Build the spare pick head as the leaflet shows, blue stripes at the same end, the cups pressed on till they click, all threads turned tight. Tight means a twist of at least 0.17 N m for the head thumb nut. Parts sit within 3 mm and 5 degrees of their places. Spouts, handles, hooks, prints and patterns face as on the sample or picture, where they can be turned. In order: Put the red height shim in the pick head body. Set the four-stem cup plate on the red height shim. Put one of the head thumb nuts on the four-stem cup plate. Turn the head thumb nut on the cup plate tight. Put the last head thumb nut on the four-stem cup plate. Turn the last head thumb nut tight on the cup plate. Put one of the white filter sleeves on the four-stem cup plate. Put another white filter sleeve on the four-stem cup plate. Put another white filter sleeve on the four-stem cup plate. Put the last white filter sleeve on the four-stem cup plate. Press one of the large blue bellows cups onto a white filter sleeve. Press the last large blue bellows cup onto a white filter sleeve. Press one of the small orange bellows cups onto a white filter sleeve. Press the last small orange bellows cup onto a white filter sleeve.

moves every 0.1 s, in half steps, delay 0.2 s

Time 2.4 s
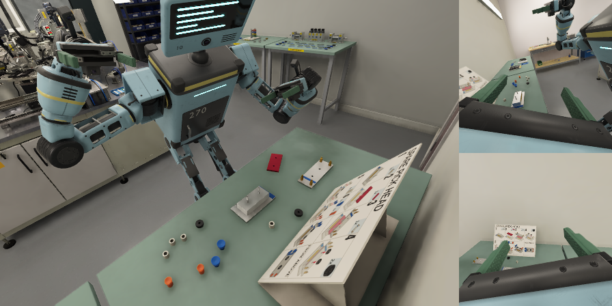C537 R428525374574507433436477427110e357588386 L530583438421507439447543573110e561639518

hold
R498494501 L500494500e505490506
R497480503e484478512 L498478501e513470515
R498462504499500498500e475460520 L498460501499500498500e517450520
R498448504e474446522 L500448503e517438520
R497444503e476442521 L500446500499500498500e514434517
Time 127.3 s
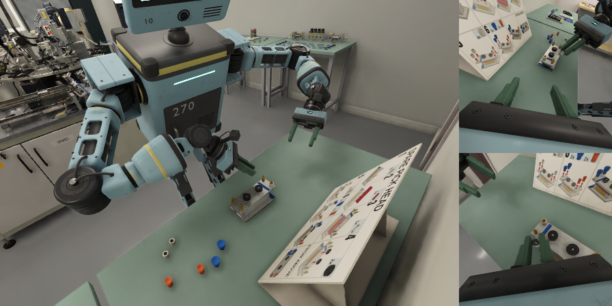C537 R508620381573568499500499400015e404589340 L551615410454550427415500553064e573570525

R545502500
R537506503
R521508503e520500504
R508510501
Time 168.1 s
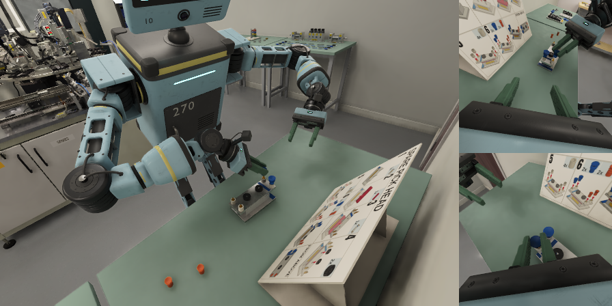C537 R519620381577564506508499400020e409587340 L551615410454550427415500553064e573570525

R500512500
R500514500
R500518500
R500520500
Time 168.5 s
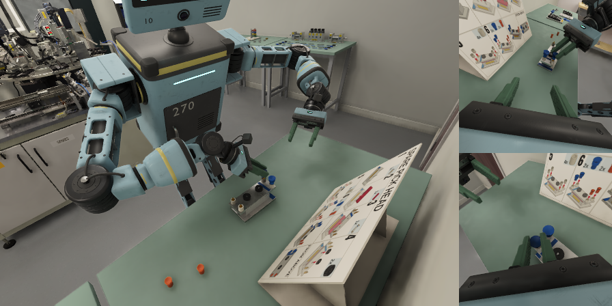C537 R519623381577564506508499400020e409589340 L551615410454550427415500553064e573570525

R500518500
R500518500
hold
hold
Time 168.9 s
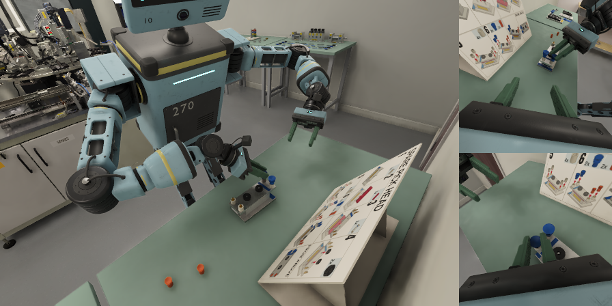C537 R519623381578563506508499400020e408590341 L551615410454550427415500553064e573570525

hold
R500508500
R500498500
R500496500
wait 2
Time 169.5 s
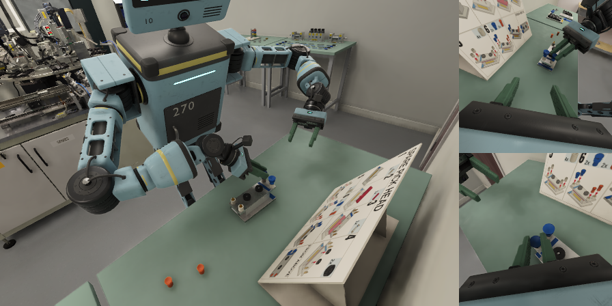C537 R519623381577564506508499400020e409590340 L551615409454550427415500553064e573570525

hold
R500496500500500500510
R500498500500500500509
hold
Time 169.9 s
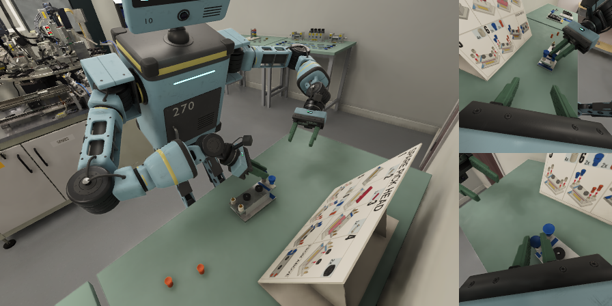C537 R519623381577564506508499400024e409590340 L551615409454550427415500553064e573570525

hold
hold
hold
R497486497
R493474492
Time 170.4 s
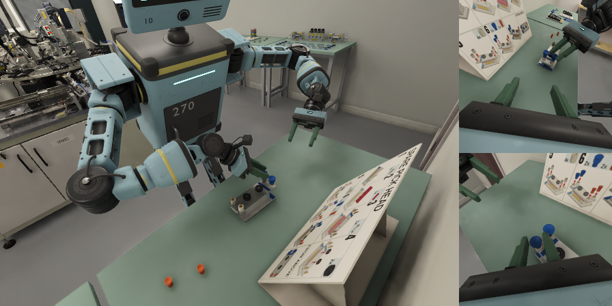C537 R519623381577564506508499400029e409590340 L551615409454550427415500553064e573570525

R479472473500504500500e473472487
R461478452500510500500e448472487
R447492433500514500500e427480489
R439508423500516500500e415488497
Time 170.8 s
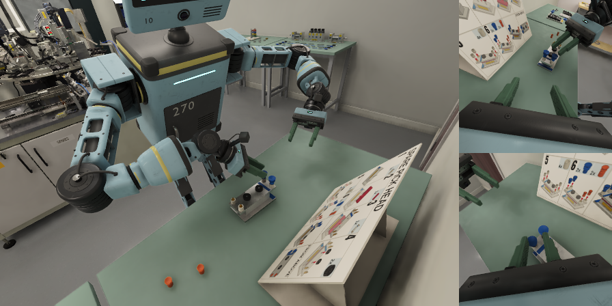C537 R514617375577564503505499400029e403585338 L551615410454550427415500553064e573570525

R435518419500518500500e412488502
R438518419500518500500
R436524418501520502500
R435522419500520500500
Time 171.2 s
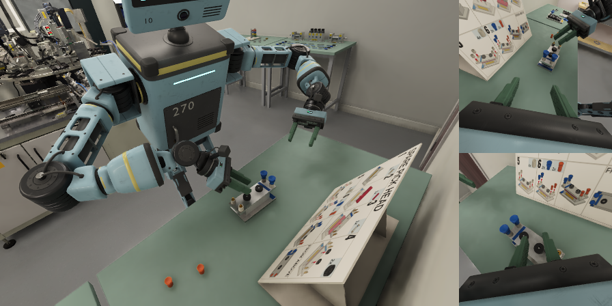C537 R500620358577564493492499400029e384582338 L551615410454550427415500553064e573570525

R435522419500518500500
R436520418500518500500e435476517
R438522419500518500500e445474516
R436522420500520500500
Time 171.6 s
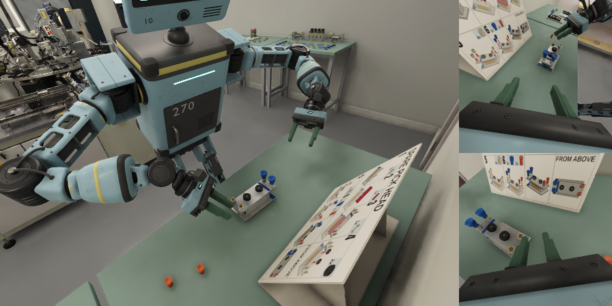C537 R485625340575564482477499403029e368578342 L551615410454550427415500553064e573570525

R435522419501520502500
R437520422501518502500
R448518434500514500500
R462514451498512501500
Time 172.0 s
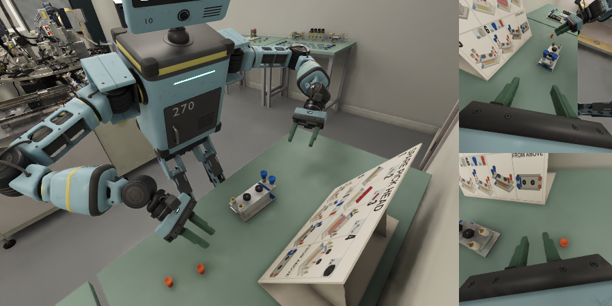C537 R471630322572564472464500407029e358574346 L551615410454550427415500553064e573570525

R475508469498508501500
R486504483500504500500
R495502494
hold
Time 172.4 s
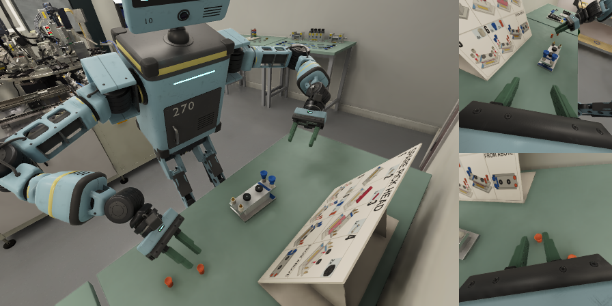C537 R465631315570564467458500409029e354573348 L551615410454550427415500553064e573570525

hold
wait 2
R510512496
R519522491
R521530490
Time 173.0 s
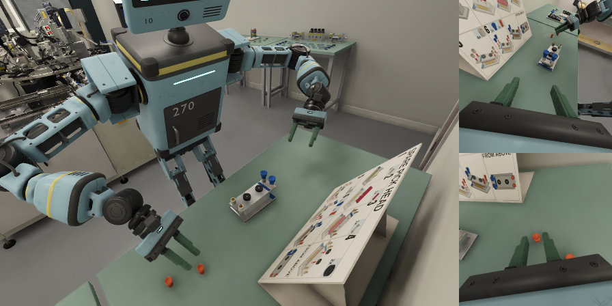C537 R466632314570564468458500409029e355574348 L551615410454550427415500553064e573570525

R518530493e522514492
R510522496
R505508496
R500506500
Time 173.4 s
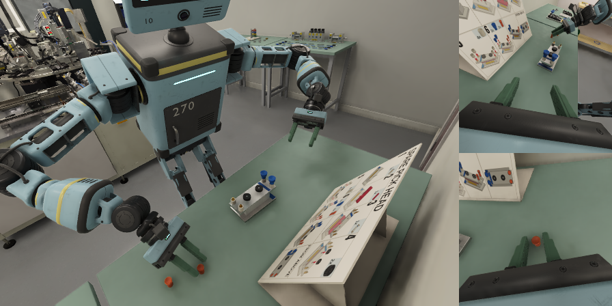C537 R470638313570564467458500409029e360577346 L551615409454550427415500553064e573570525

hold
hold
hold
R500500500500500500480
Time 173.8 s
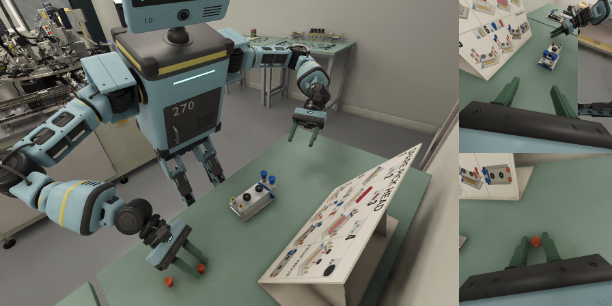C537 R470639313570564468458500409029e360577346 L551615409454550427415500553064e573570525

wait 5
R500500500500500500494
hold
hold
hold
hold
R501486502
R504472507
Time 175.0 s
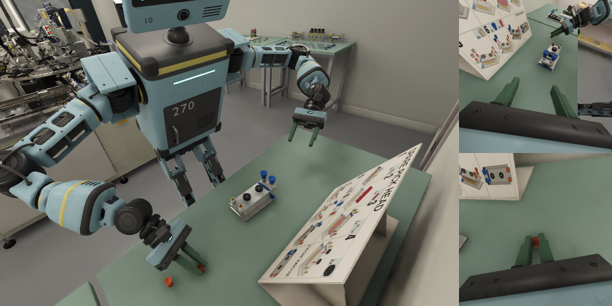C537 R470639313570564468458500409014e360577346 L551615410454550427415500553064e573570525

R510460523500498500500
R518454542498496501500
R528454563500492500500
R534462579500490500500
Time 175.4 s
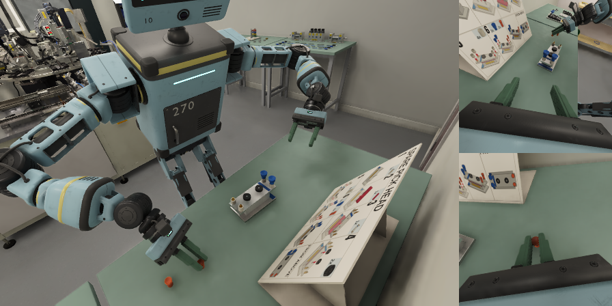C537 R471632316570564468459499409014e359575346 L551615409454550427415500553064e573570525

R538468586500488500500e522504489
R539474591500488500500e531508487
R539474591500490500500e538514486
R538476586500490500500
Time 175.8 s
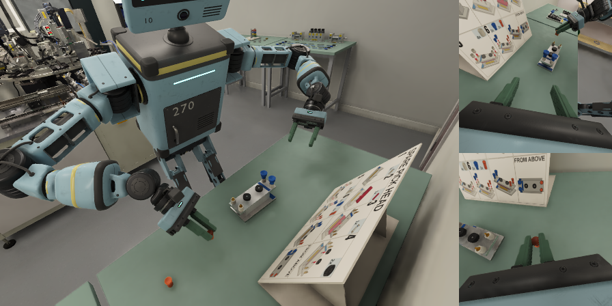C537 R480624336572564474467499406014e364577344 L551615410454550427415500553064e573570525

R531482572500490500500
R523484554502492499500
R515490535
R507496518500498500500
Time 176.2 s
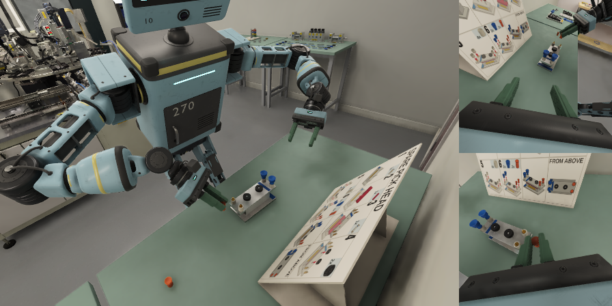C537 R486620351574564478473499404014e372580341 L551615410454550427415500553064e573570525

R504498507
hold
R500500500
hold
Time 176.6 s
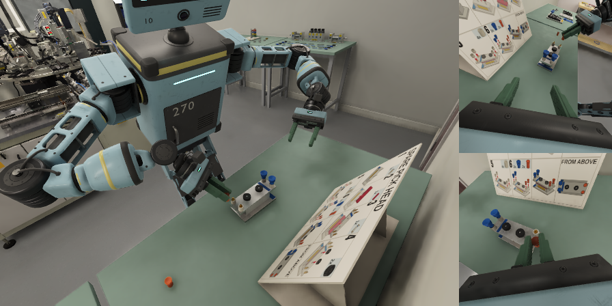C537 R488618354574564480474499403014e374581341 L551615410454550427415500553064e573570525

hold
R510500496
R522500494
R536500493
R542502490
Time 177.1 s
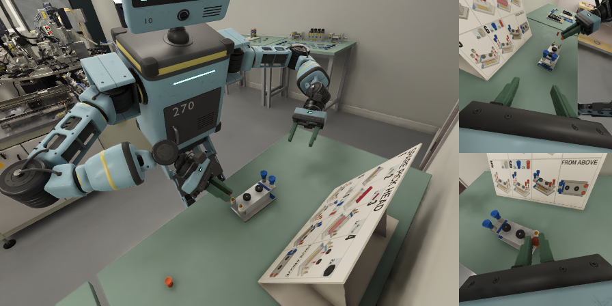C537 R491619354574564480474499403014e376582340 L551615410454550427415500553064e573570525

R535506491e534504494
R520510496
R509510498
R503510500
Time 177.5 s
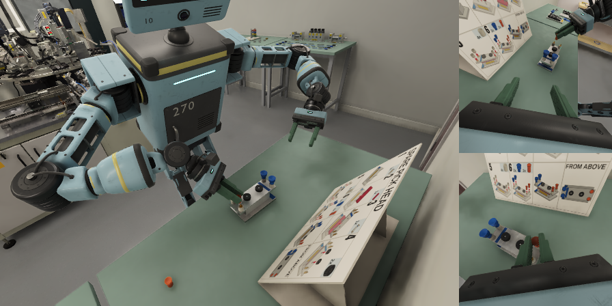C537 R497620352574564480474499403014e383583339 L551615409454550427415500553064e573570525

R500510500
R500512500
R500516500
R500520500
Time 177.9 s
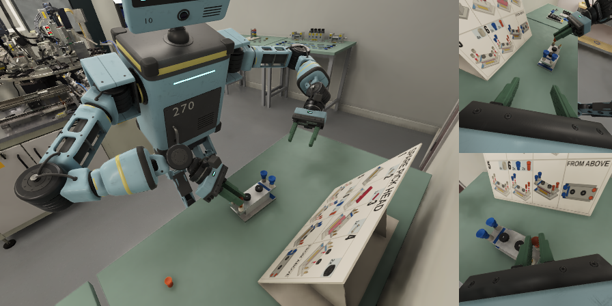C537 R498622352574564480474499403014e383585340 L551615410454550427415500553064e573570525

R500520500
R499522498
R499524498
hold
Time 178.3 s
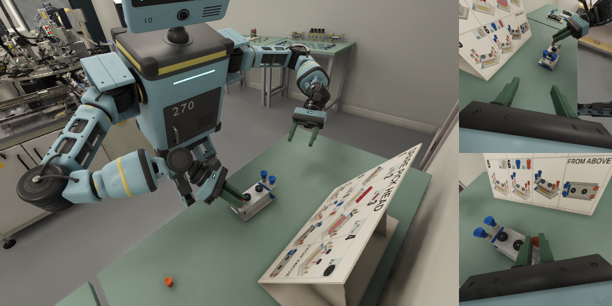C537 R498623352575562479474499403014e383586340 L551615410454550427415500553064e573570525

hold
R500510500
R500500500
R500498500
hold
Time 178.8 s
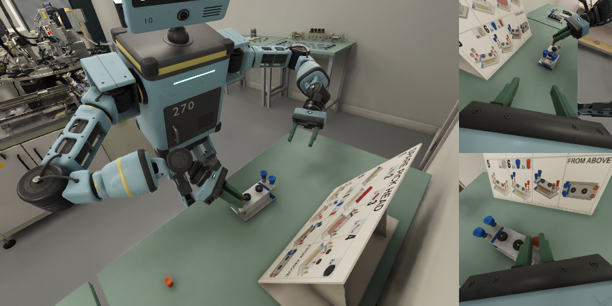C537 R498624352574564480474499403014e383586340 L551615410454550427415500553064e573570525

hold
hold
R500498500500500500510
hold
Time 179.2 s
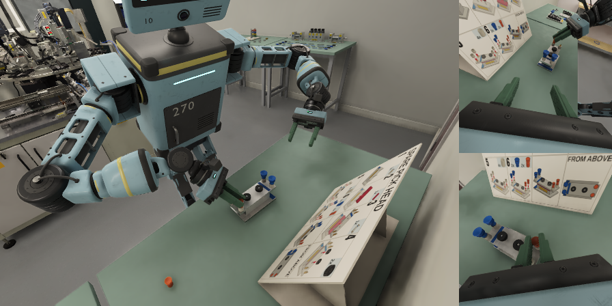C537 R498624352574564480474499403014e383586340 L551615409454550427415500553064e573570525

hold
hold
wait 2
R499488498500500500505
R492474494
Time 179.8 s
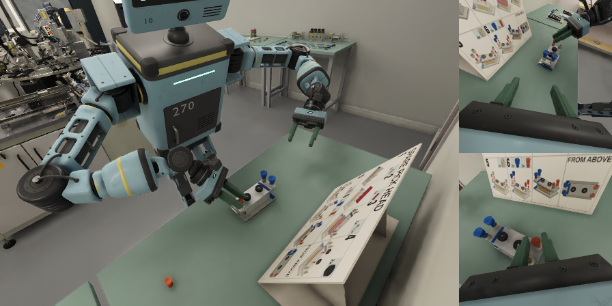C537 R498623352574564480474499403024e383586340 L551615409454550427415500553064e573570525

R476468479500504500500e475470495
R458474465500508500500e455464500
R440486449500510500500
R429498440500512500500
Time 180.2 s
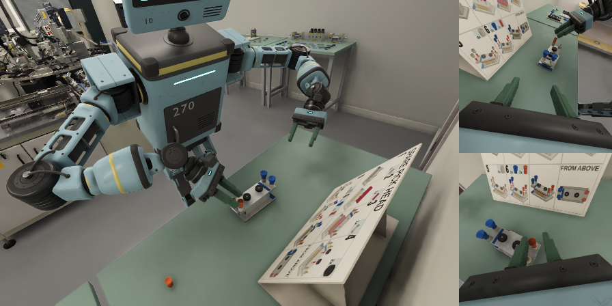C537 R493617348573564478471499404029e378580339 L551615410454550427415500553064e573570525

R425510435501514502500
R425514435500514503500
R426516437500516503500
R426522437501516502500
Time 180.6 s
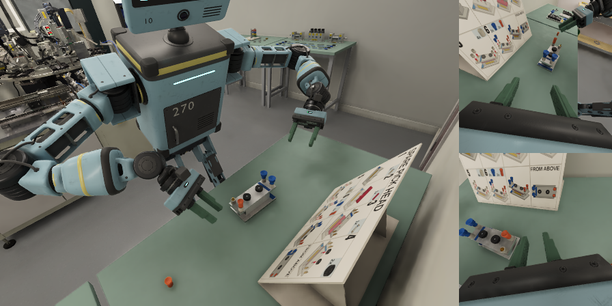C537 R476618334570565471462499407029e361574344 L551615410454550427415500553064e573570525

R426526437500514500500
R428528438500514500500
R429534440501514502500
R433536442501514502500
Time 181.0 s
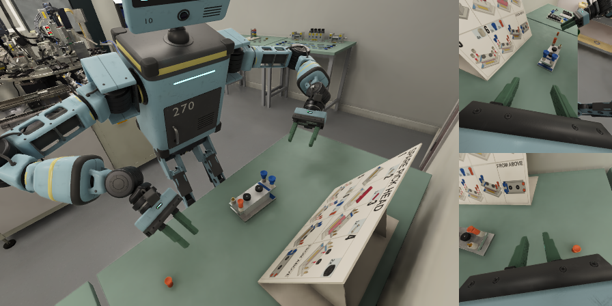C537 R460624320566565463452499412029e349569351 L551615410454550427415500553064e573570525

R444532451500512503500
R458526465498510501500
R473516478500506500500
R487508488500504500500
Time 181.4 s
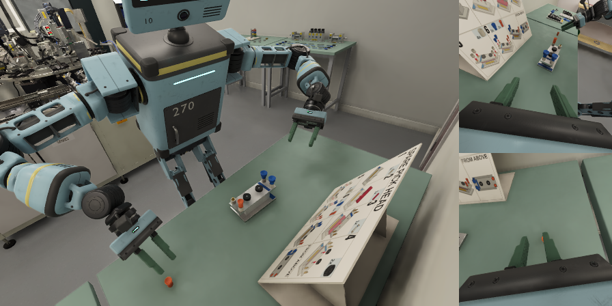C537 R448630310562566457444499417029e344567354 L551615410454550427415500553064e573570525

R495504494
hold
hold
hold
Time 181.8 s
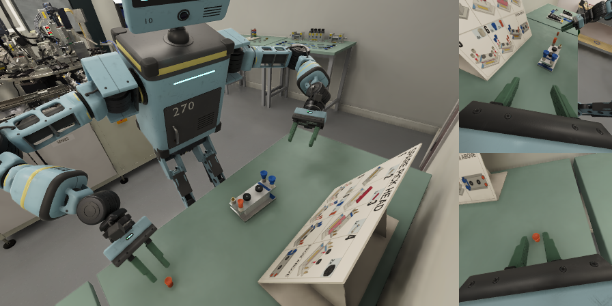C537 R446632308561566456443499418029e344566355 L551615410454550427415500553064e573570525

hold
R509512495
R518524490
R519530489e521516484
R515528490
R510518494
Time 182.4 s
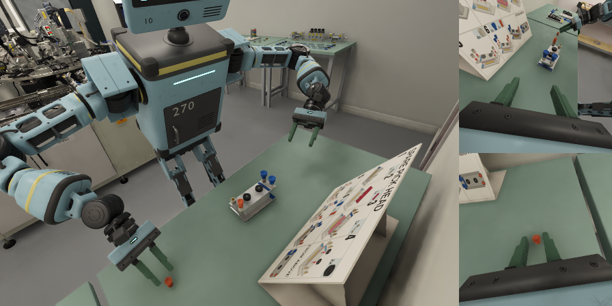C537 R449636306561566456443499418029e347569352 L551615409454550427415500553064e573570525

R504512499
R502504499
R499502498
hold
